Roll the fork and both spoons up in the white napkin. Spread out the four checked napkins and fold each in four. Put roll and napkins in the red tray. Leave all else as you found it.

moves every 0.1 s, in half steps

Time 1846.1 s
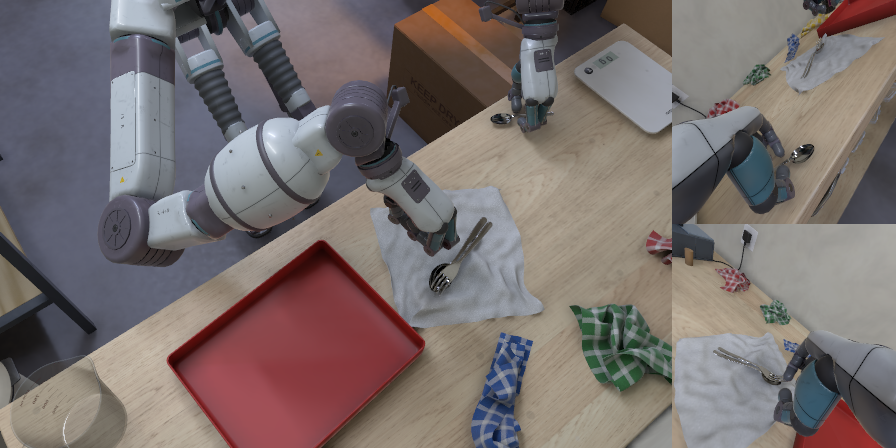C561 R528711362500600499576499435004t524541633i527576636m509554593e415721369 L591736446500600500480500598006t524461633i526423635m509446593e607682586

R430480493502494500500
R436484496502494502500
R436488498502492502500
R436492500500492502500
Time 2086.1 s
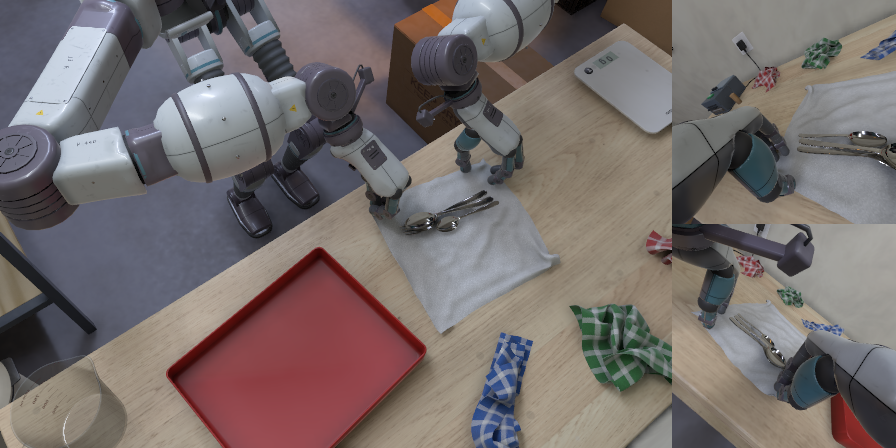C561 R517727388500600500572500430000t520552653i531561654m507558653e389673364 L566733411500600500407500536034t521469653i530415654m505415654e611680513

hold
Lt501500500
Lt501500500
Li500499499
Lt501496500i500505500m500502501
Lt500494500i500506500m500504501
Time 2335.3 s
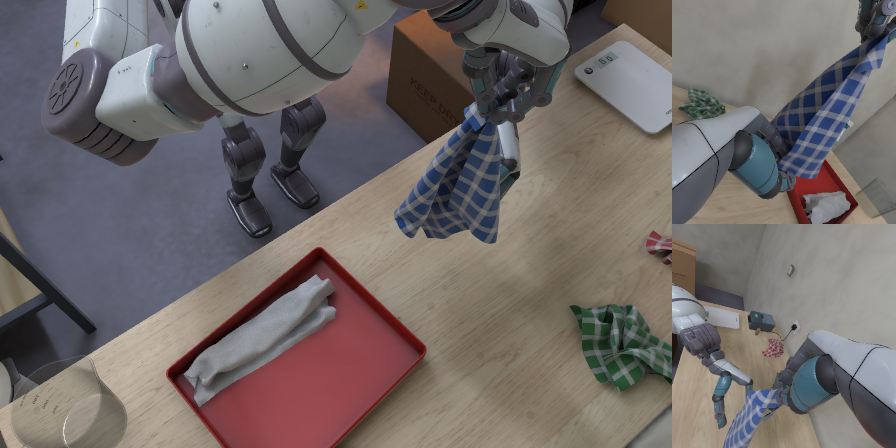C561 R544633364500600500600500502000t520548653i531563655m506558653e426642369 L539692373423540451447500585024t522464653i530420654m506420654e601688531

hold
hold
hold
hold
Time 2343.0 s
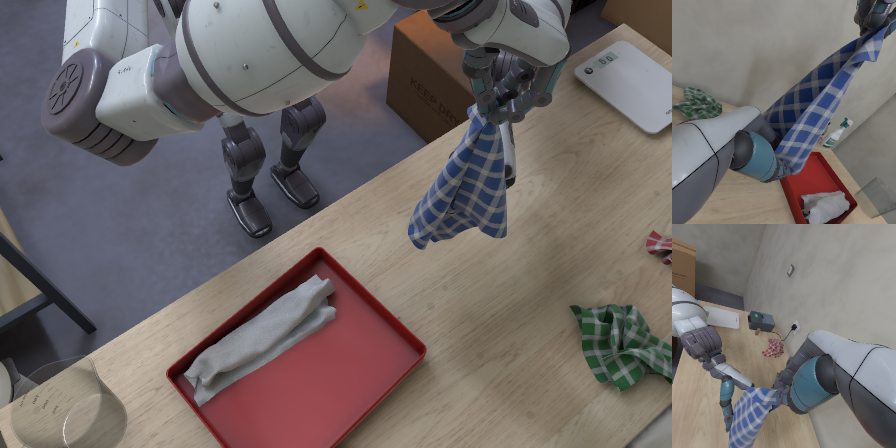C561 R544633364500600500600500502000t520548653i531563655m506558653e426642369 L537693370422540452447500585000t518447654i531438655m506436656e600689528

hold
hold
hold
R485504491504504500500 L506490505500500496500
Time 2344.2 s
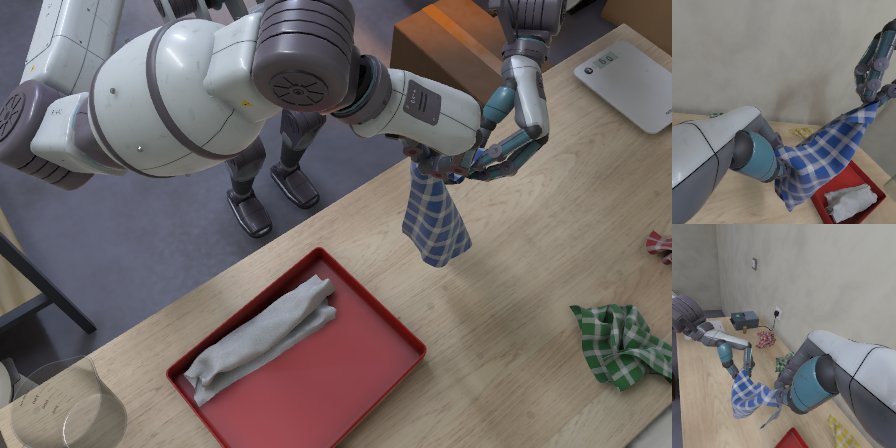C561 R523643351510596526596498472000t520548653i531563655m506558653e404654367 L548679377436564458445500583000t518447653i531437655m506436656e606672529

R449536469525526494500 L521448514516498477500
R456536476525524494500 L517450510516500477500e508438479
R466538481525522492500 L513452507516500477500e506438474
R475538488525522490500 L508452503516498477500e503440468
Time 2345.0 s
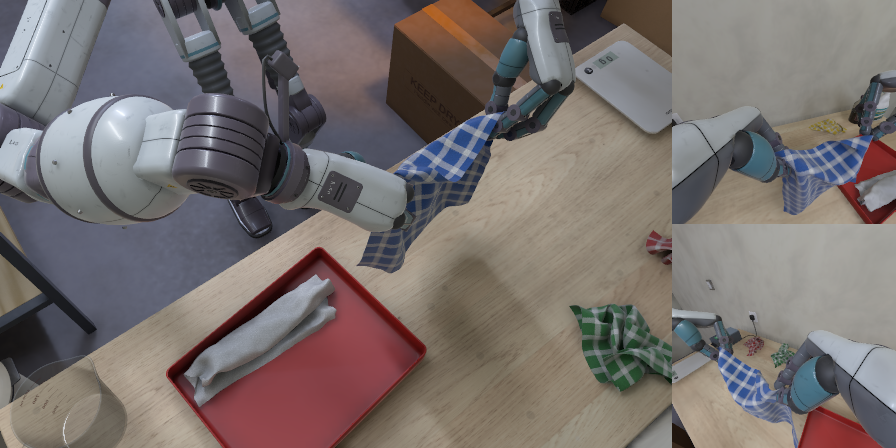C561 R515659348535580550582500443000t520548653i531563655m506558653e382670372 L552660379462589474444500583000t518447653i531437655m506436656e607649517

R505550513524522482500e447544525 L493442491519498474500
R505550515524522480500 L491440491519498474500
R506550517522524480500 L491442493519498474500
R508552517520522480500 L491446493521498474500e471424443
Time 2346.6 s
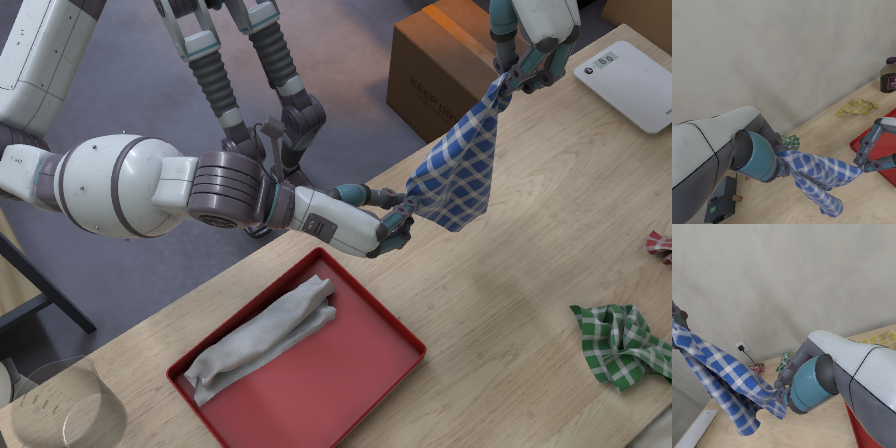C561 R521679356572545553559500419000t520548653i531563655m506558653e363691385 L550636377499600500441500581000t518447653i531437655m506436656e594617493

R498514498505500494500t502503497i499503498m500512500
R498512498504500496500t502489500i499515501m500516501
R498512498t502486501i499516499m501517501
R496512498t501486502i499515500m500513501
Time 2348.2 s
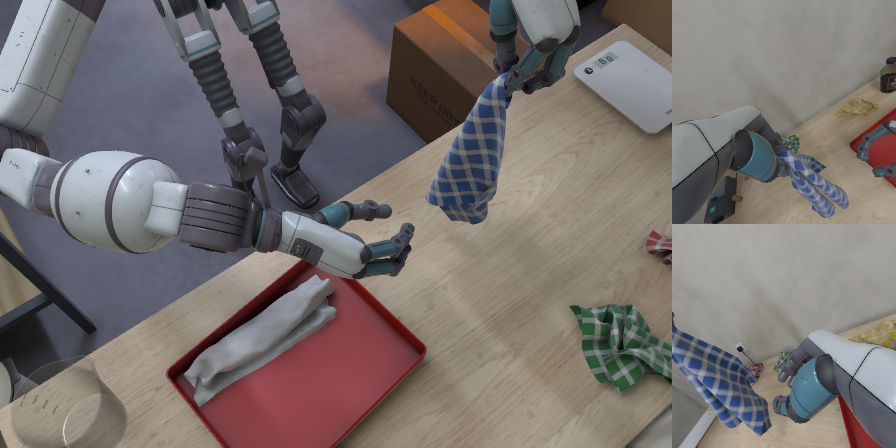C561 R517686353574541554559500419024t522536653i530580655m506580654e360695389 L550636377499600500441500581000t518447653i531437655m506436656e594617493

hold
hold
hold
hold
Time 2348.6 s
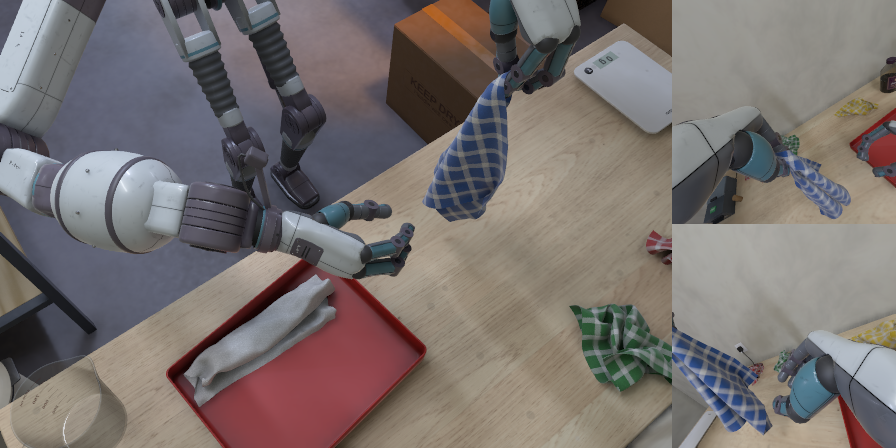C561 R517686353574541554559500419024t522536653i530580655m506580654e360695389 L550636377499600500441500581000t518447653i531437655m506436656e594617493

hold
hold
hold
hold
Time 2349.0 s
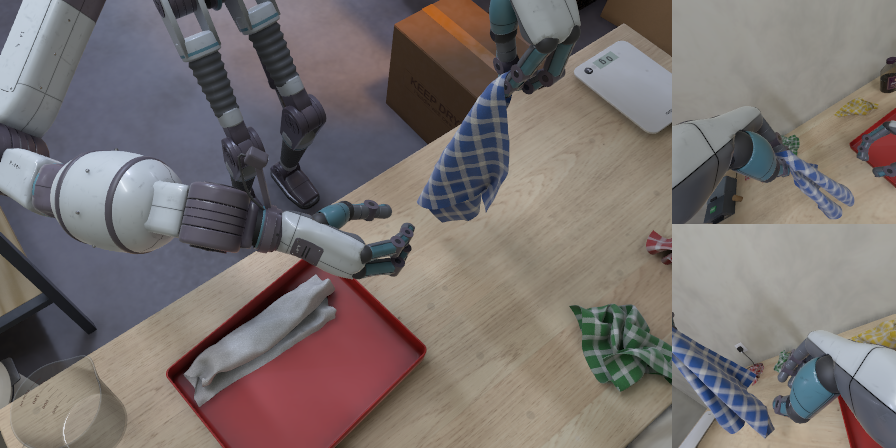C561 R517686353574541554559500419024t522536653i530580655m506580654e360695389 L550636377499600500441500581000t518447653i531437655m506436656e594617493

hold
hold
hold
hold
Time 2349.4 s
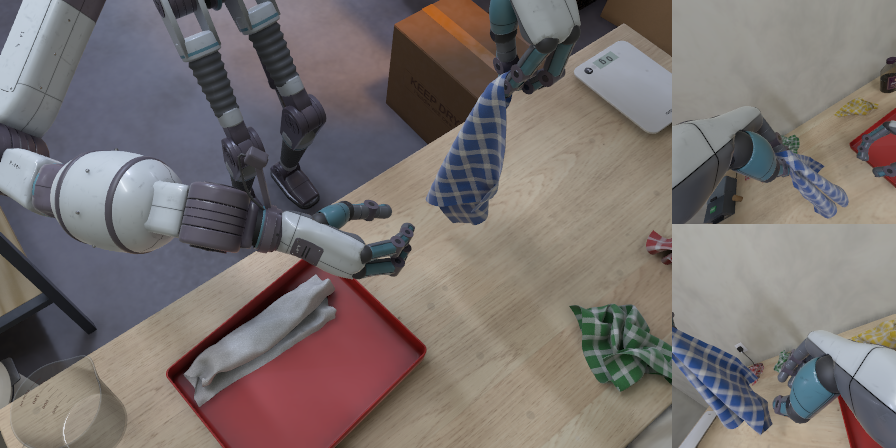C561 R517686353574541554559500419024t522536653i530580655m506580654e360695389 L550636377499600500441500581000t518447653i531437655m506436656e594617493

hold
hold
hold
hold
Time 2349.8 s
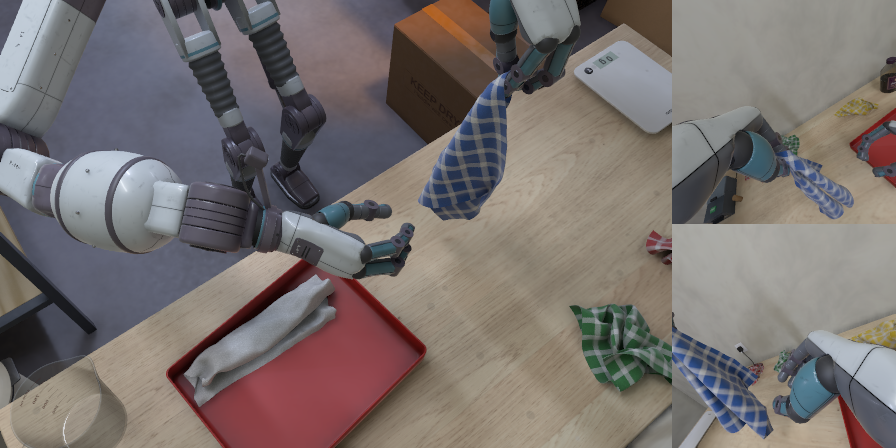C561 R517686353574541554559500419024t522536653i530580655m506580654e360695389 L550636377499600500441500581000t518447653i531437655m506436656e594617493

hold
hold
hold
hold
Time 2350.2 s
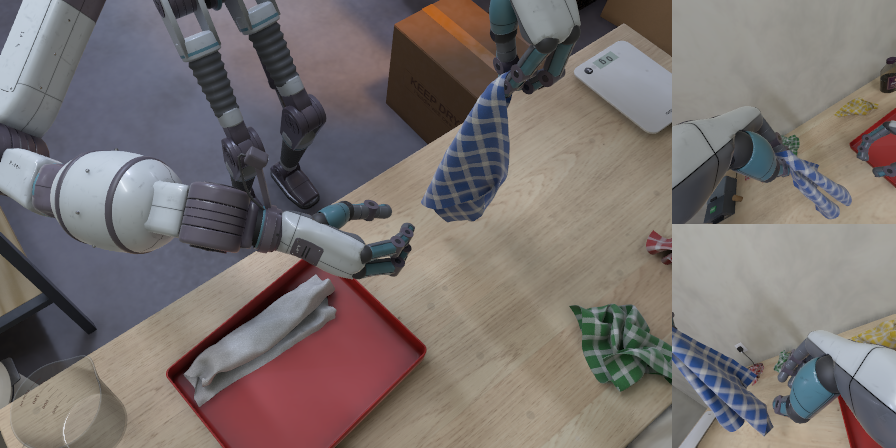C561 R517686353574541554559500419024t522536653i530580655m506580654e360695389 L550636377499600500441500581000t518447653i531437655m506436656e594617493

hold
hold
hold
hold
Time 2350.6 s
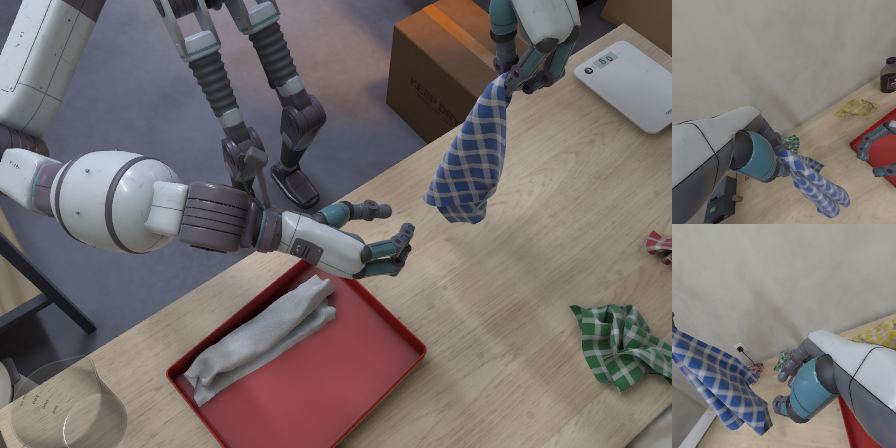C561 R517686353574541554559500419024t522536653i530580655m506580654e360695389 L550636377499600500441500581000t518447653i531437655m506436656e594617493

hold
hold
hold
hold
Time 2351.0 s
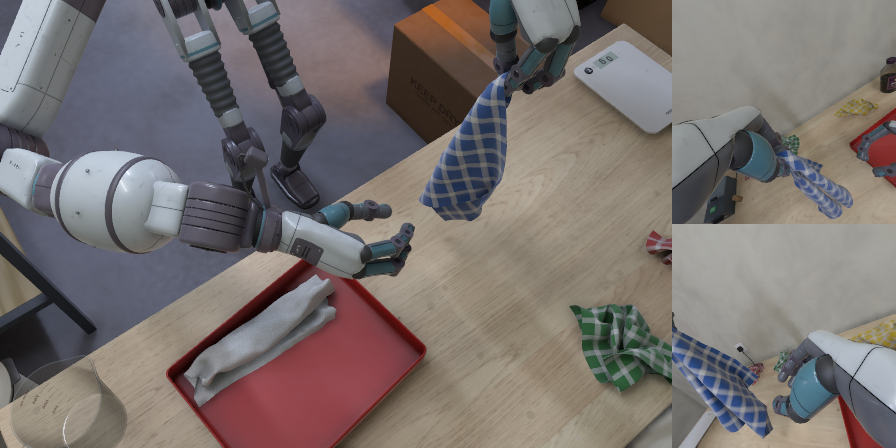C561 R517686353574541554559500419024t522536653i530580655m506580654e360695389 L550636377499600500441500581000t518447653i531437655m506436656e594617493

hold
hold
hold
hold
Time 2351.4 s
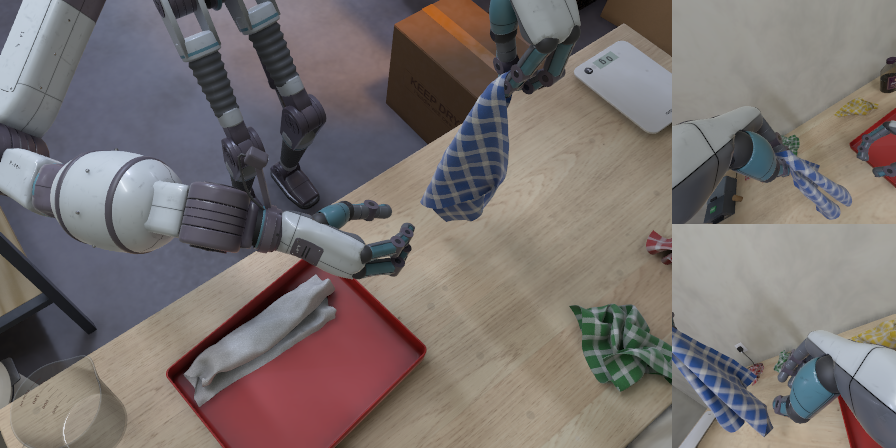C561 R517686353574541554559500419024t522536653i530580655m506580654e360695389 L550636377499600500441500581000t518447653i531437655m506436656e594617493

hold
hold
hold
hold
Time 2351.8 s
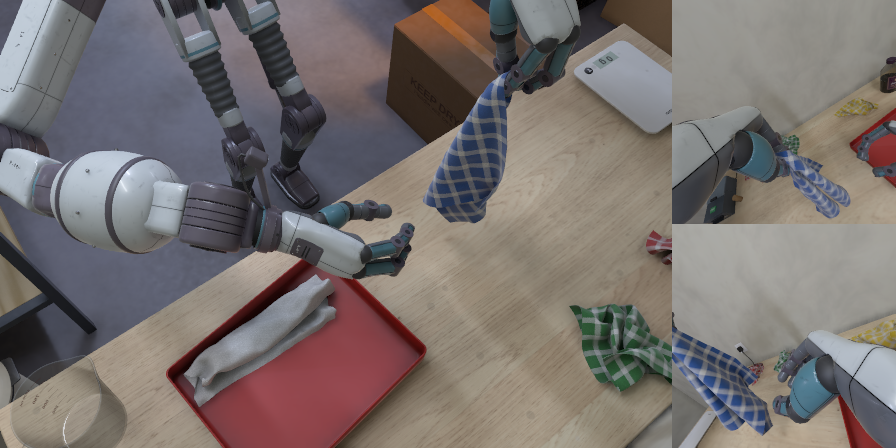C561 R517686353574541554559500419024t522536653i530580655m506580654e360695389 L550636377499600500441500581000t518447653i531437655m506436656e594617493

hold
hold
hold
hold
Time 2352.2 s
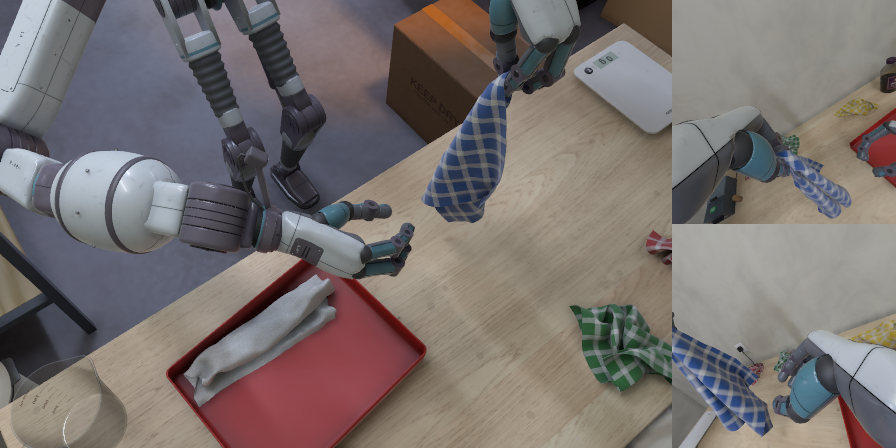C561 R517686353574541554559500419024t522536653i530580655m506580654e360695389 L550636377499600500441500581000t518447653i531437655m506436656e594617493

hold
hold
hold
hold
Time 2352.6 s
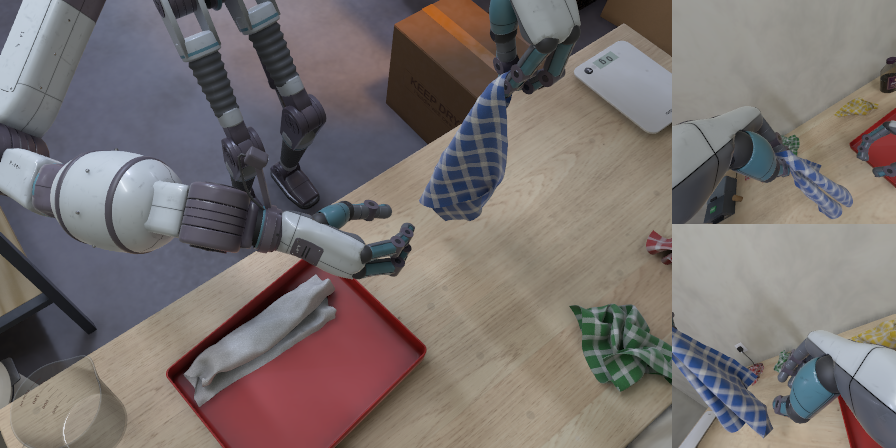C561 R517686353574541554559500419024t522536653i530580655m506580654e360695389 L550636377499600500441500581000t518447653i531437655m506436656e594617493

hold
hold
hold
hold
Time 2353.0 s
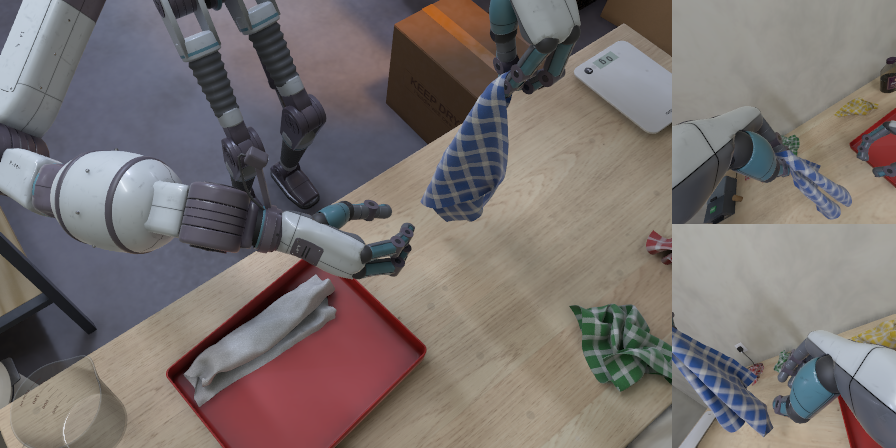C561 R517686353574541554559500419024t522536653i530580655m506580654e360695389 L550636377499600500441500581000t518447653i531437655m506436656e594617493

hold
hold
hold
hold
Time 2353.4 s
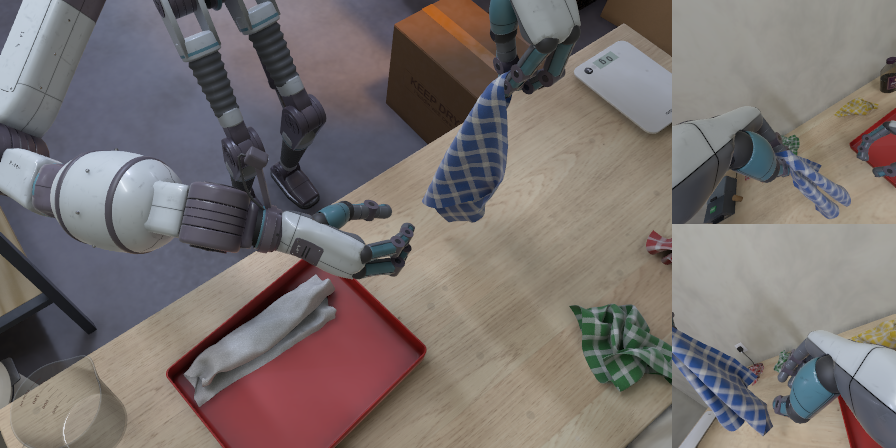C561 R517686353574541554559500419024t522536653i530580655m506580654e360695389 L550636377499600500441500581000t518447653i531437655m506436656e594617493

hold
hold
hold
hold
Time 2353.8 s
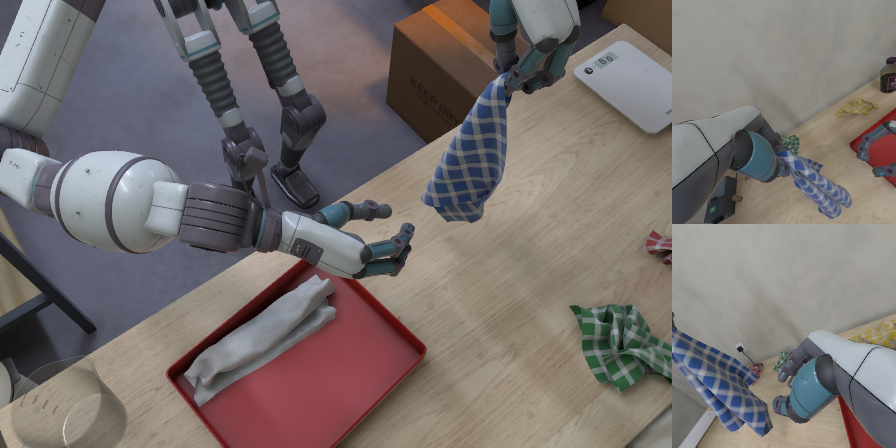C561 R517686353574541554559500419024t522536653i530580655m506580654e360695389 L550636377499600500441500581000t518447653i531437655m506436656e594617493

hold
hold
hold
hold
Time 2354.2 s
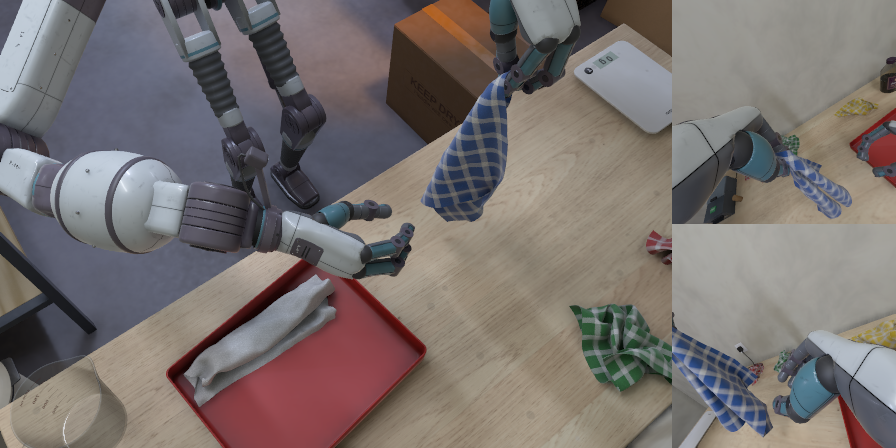C561 R517686353574541554559500419024t522536653i530580655m506580654e360695389 L550636377499600500441500581000t518447653i531437655m506436656e594617493

hold
hold
hold
hold
hold
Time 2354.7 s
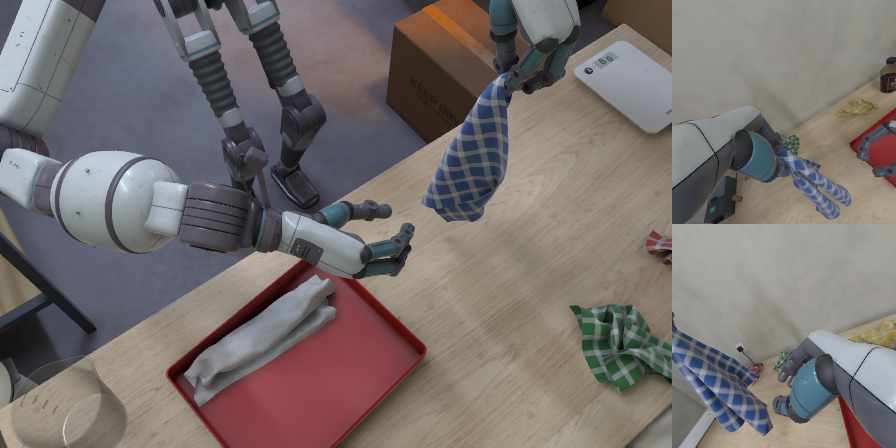C561 R517686353574541554559500419024t522536653i530580655m506580654e360695389 L550636377499600500441500581000t518447653i531437655m506436656e594617493

hold
hold
hold
hold
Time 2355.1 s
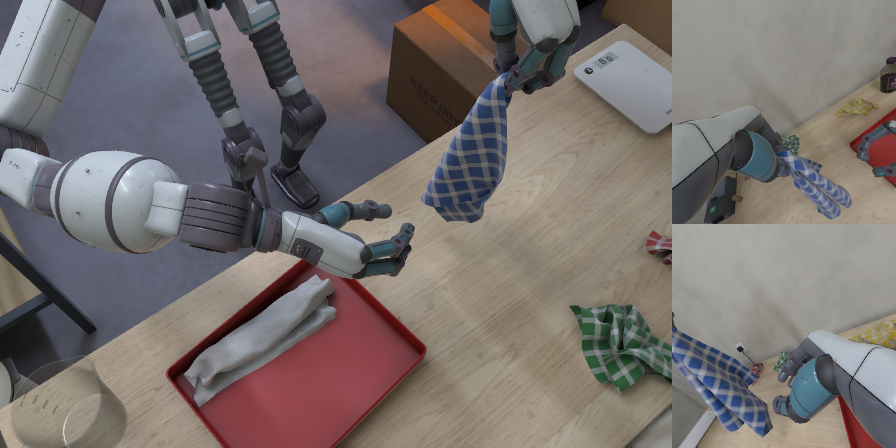C561 R517686353574541554559500419024t522536653i530580655m506580654e360695389 L550636377499600500441500581000t518447653i531437655m506436656e594617493

hold
hold
hold
R513492491500496500500e519498492
R528484483500490498500e544502484
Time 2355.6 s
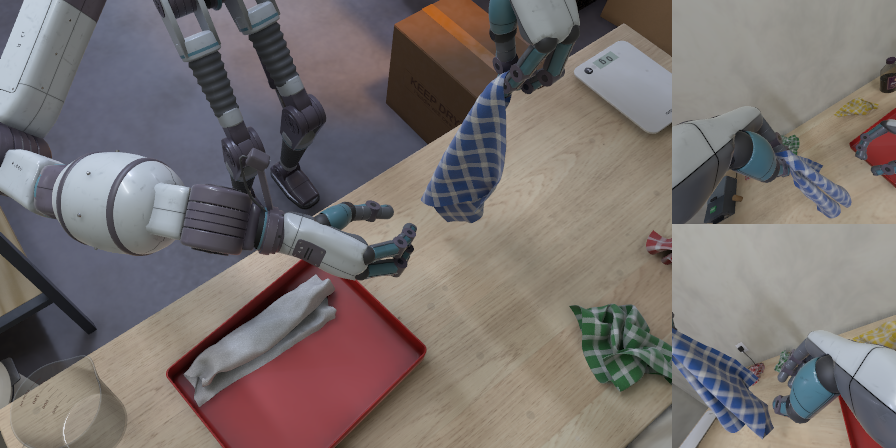C561 R519685352573540555561500421024t522536653i530580655m506580654e361695389 L550636377499600500441500581000t518447653i531437655m506436656e594617492

R542478478502482498500
R550480479502480498500
R554478479502478498500
R554482483502478498500
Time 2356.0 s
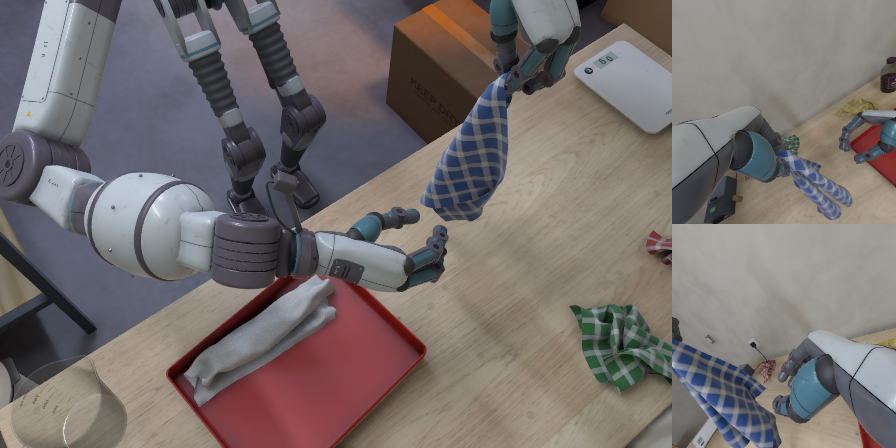C561 R527681348565539565571500429024t522536653i530580655m506580654e377697384 L550637377499600500441500581000t518447653i531437655m506436656e594617493

R551488495502480498500
R550494505502482498500
R553502513502482498500
R555506517502484496500
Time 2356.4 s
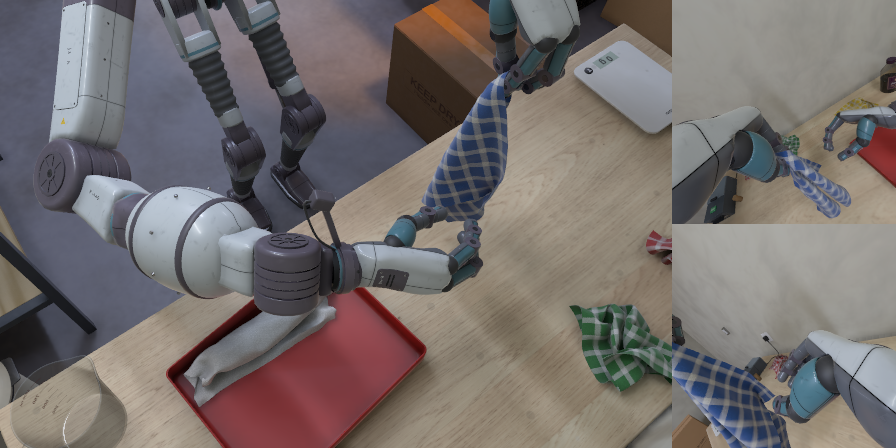C561 R539680350554536576581500442024t522536653i530580655m506580654e395698381 L550636377499600500441500581000t518447653i531437655m506436656e594617493

R550510521502486496500
R539508518502490498500
R521504510
hold
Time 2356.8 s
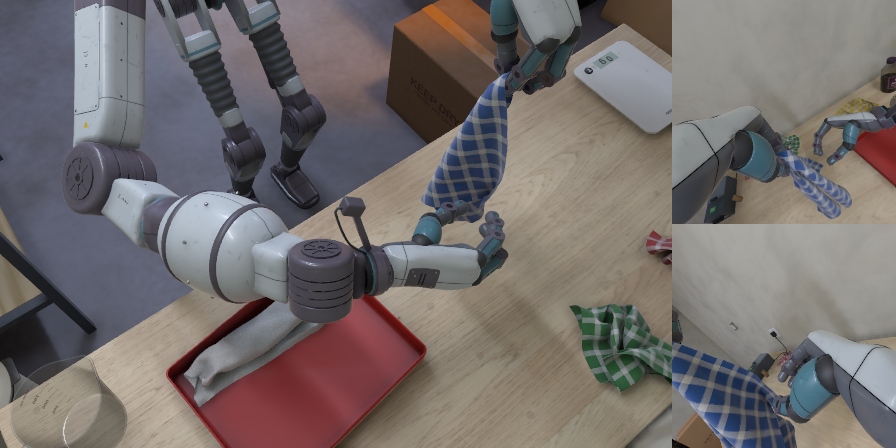C561 R546681353550534580585500447024t522536653i530580655m506580654e405700381 L550637377499600500441500581000t518447653i531437655m506436656e594617493

R498500500500500500500
hold
hold
R502500500
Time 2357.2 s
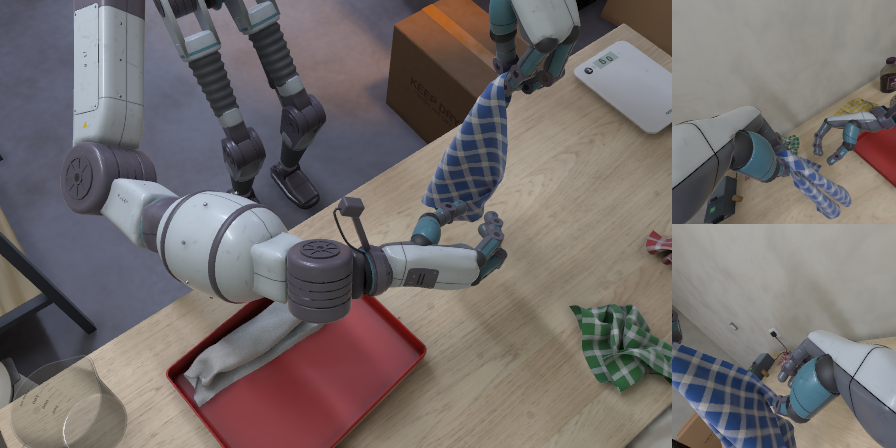C561 R546681352550534580585500447024t522536653i530580655m506580654e405700381 L550636377499600500441500581000t518447653i531437655m506436656e594617493

hold
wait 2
R500500502
R503502506
R509506515
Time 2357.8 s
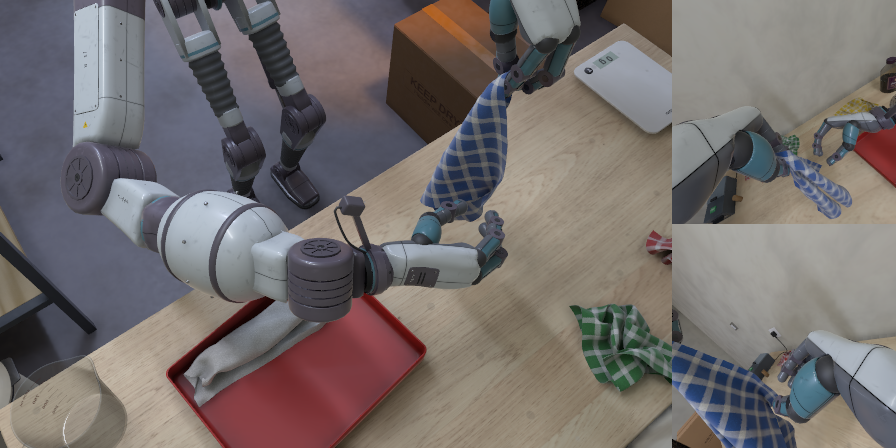C561 R546681353550534580585500447024t522536653i530580655m506580654e405700381 L550636377499600500441500581000t518447653i531437655m506436656e594617493

R512510521e498504502
R514510525e498504502
R515510528e500508504
R515510528
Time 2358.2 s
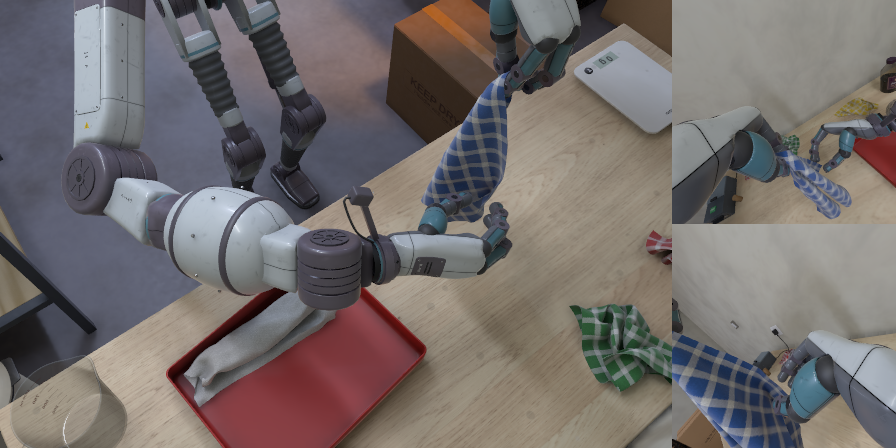C561 R549683358550534580585500447024t522536653i530580655m506580654e405701382 L550636377499600500441500581000t518447653i531437655m506436656e594617493

R512510523
R508506519
R505504511
hold
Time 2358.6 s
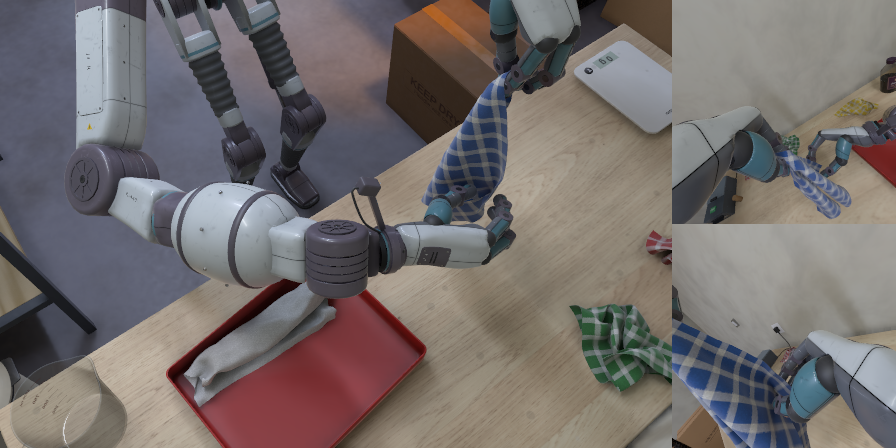C561 R551685362550534580585500447024t522536653i530580655m506580654e405703383 L550636377499600500441500581000t518447653i531437655m506436656e594617493

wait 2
Rt500501500i500498500m500498500
Rt500505500i500494500m500495500
Rm500495500
Rt500504500i500494500m500495500
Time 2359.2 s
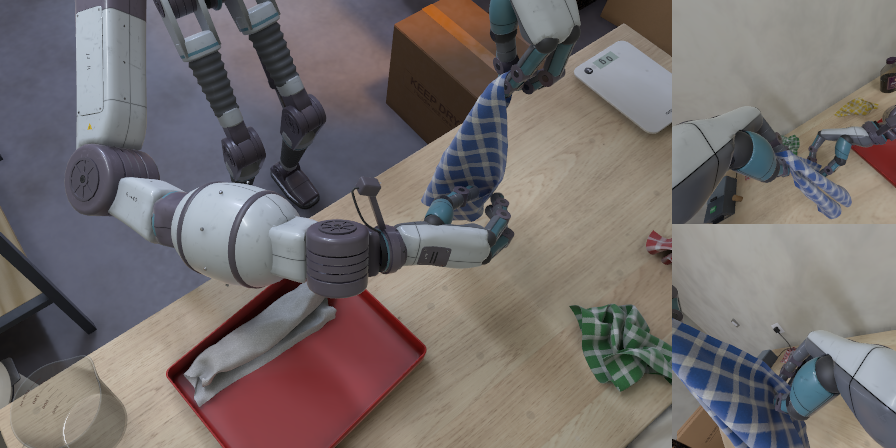C561 R551685362550534580585500447015t522540653i530575655m506575655e405703383 L550636377499600500441500581000t518447653i531437655m506436656e594617493

Rt500504500i500494500m500495500
Rt500504500i500494500m500495500
Rt500504500i500494500m500495500
Rt500504500i500494500m500495500
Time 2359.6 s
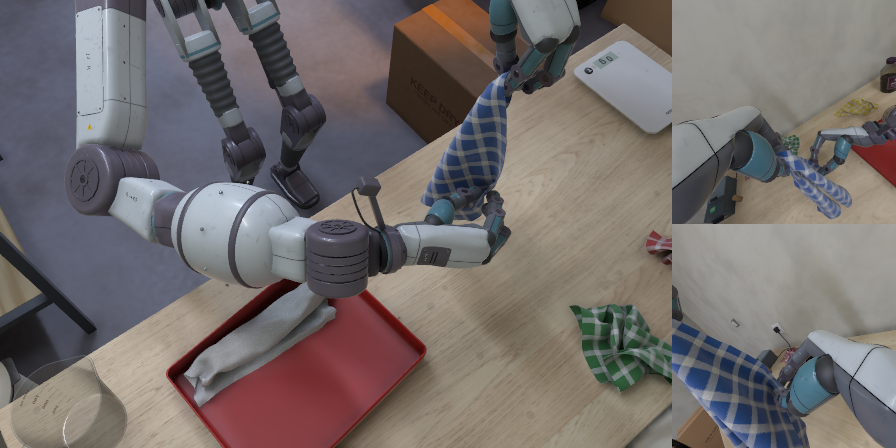C561 R551685362550534580585500447005t522544653i530569655m506570655e405703383 L550636377499600500441500581000t518447653i531437655m506436656e594617493

Rt499504500i500493500m500495500
Rt499504500i500493499m500495500
Rt500505500m500495500
Rt500506500m500495500
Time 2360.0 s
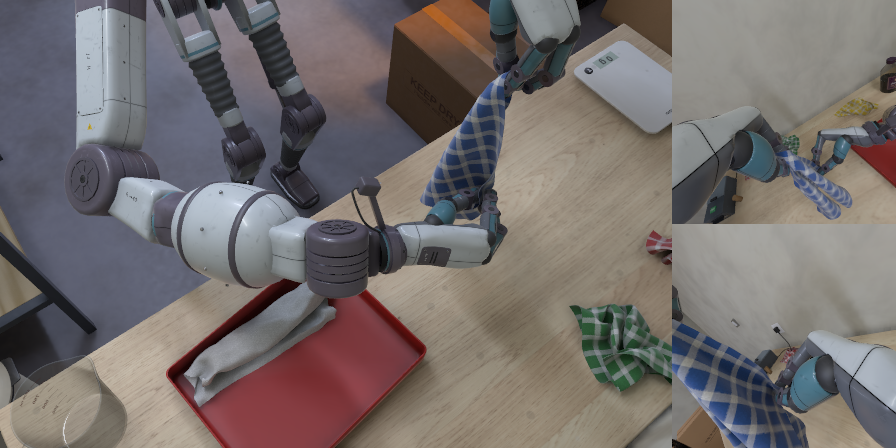C561 R551685362550534580585500447000t521547654i530564655m506563655e405703383 L550636377499600500441500581000t518447653i531437655m506436656e594617493

hold
Rt502515495i499488496m500495498
Rt503528489i499480492m501491495
Rt505537483i498473488m501488493
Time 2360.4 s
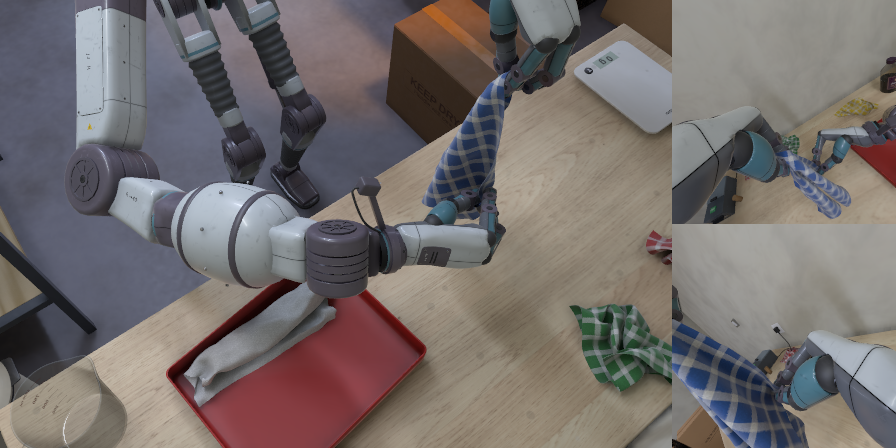C561 R551685362550534580585500447000t521550654i534560654m506561655e405703383 L550636377499600500441500581000t518447653i531437655m506436656e594617493

Ri496476488
Ri494479490
Ri497477489
hold
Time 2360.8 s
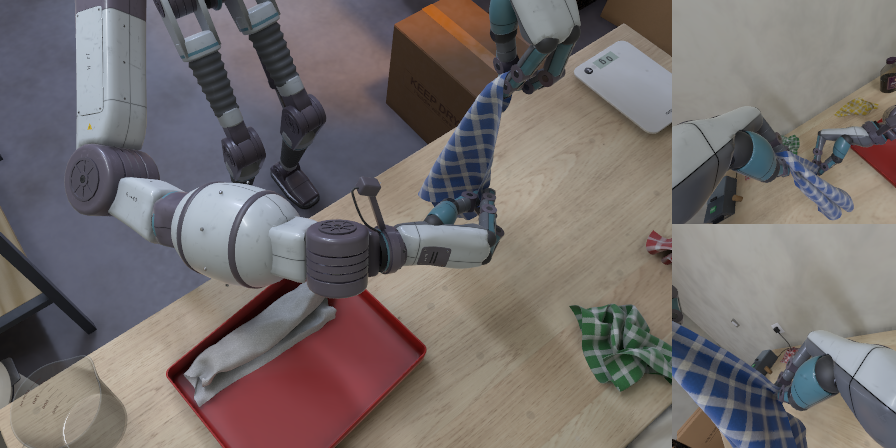C561 R551685362550534580585500447000t519551653i530562655m504559654e405703383 L550636377499600500441500581000t518447653i531437655m506436656e594617493

hold
hold
hold
hold
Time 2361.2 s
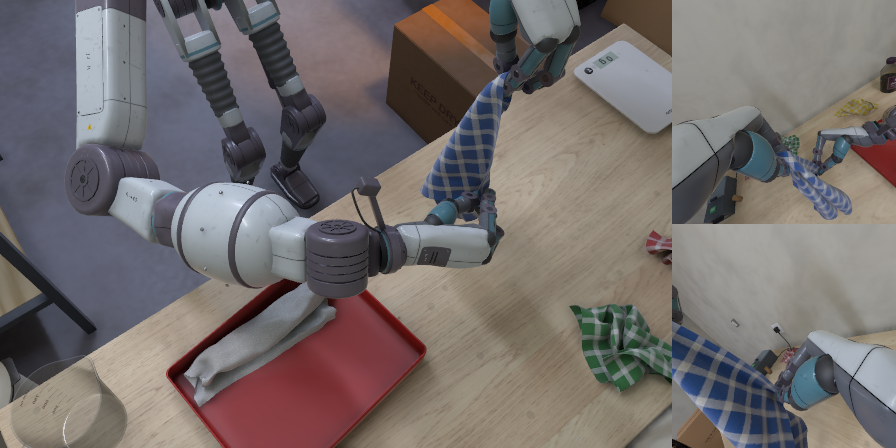C561 R551685362550534580585500447000t519551653i530562655m504559654e405703383 L550636377499600500441500581000t518447653i531437655m506436656e594617493

hold
hold
hold
hold
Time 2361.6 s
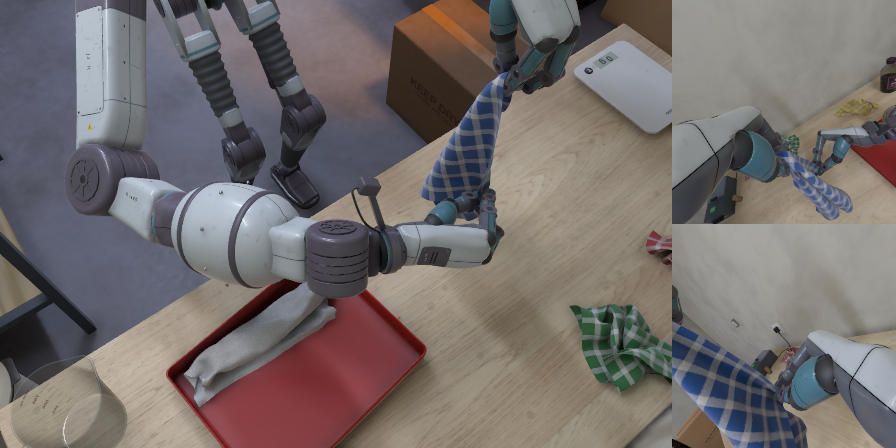C561 R551685362550534580585500447000t519551653i530562655m504559654e405703383 L550636377499600500441500581000t518447653i531437655m506436656e594617493

hold
hold
R494492499494500503500 L506502505
R486484499487502509500 L509504509500502498500
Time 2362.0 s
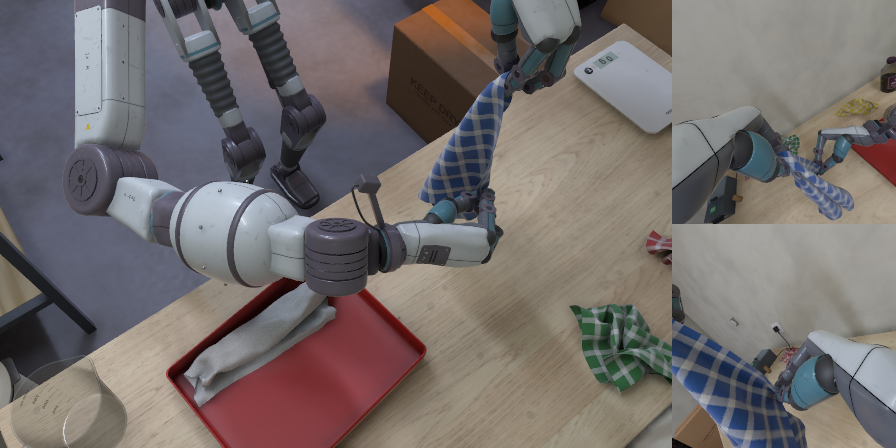C561 R550684362549537579585500447000t518551653i530562655m504559654e405702382 L551637377499600500441500581000t518447653i531437655m506436656e594617493

R480474500481504512500 L513506515500504500500
R476472504479504514500 L514508519500504500500
R471468505474502516500 L518512522500504500500
R469468507472502519500 L516514522500506500500
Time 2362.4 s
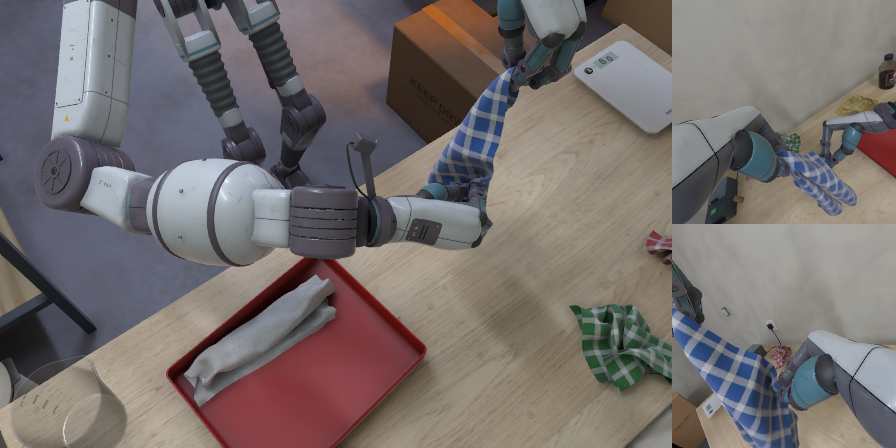C561 R545679362546555570583500445000t518551653i530562655m504559654e399693378 L554639381500600500444500583000t518447653i531437655m506436656e597619497

R469466511470504519500 L518516524500506500500
R469464511470504521500 L518516526500506500500
R469468513470504521500e476436480 L513516527500506500500
R468470515470504521500e480438482 L513516527500506500500
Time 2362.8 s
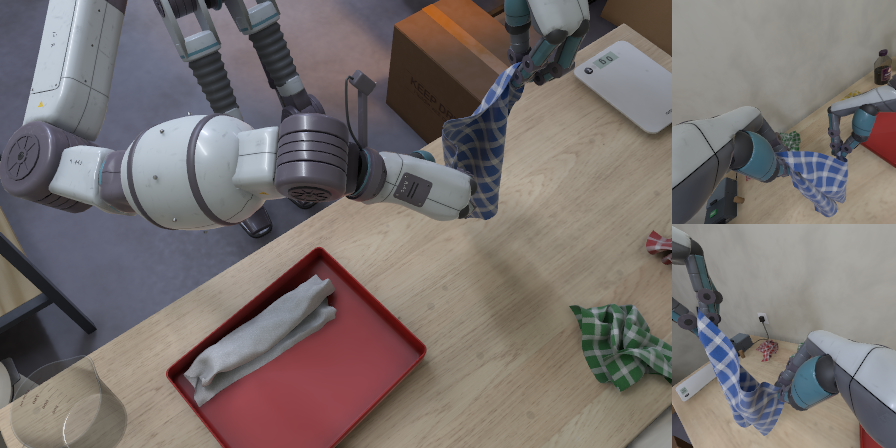C561 R538673364539574554581500442000t518552653i530562655m504559654e393681374 L557642387500600499448500585000t518447653i531437655m506436656e600623504

R470476517470504519500e481448486 L511520527502506500500
R472478521472502519500 L508522527502506500500
R471480527474504522500t507533485 L503526530500506500500e515512536
R469482533472504523500 L501532536500506500500
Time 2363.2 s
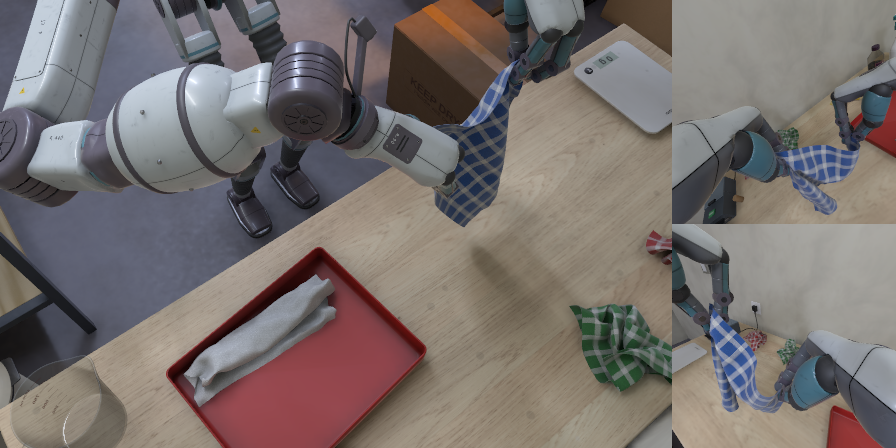C561 R531669368528588537579500439000t518552653i530562655m504559654e390671371 L558647393500600500452500588000t518447653i531437655m506436656e604626510

R466482539472504523500 L498538544500506500500
R464480541470506523500 L494540546500508500500
R464486541472506523500 L492542547
R466486541474506524500e513452493 L490542547502506500500
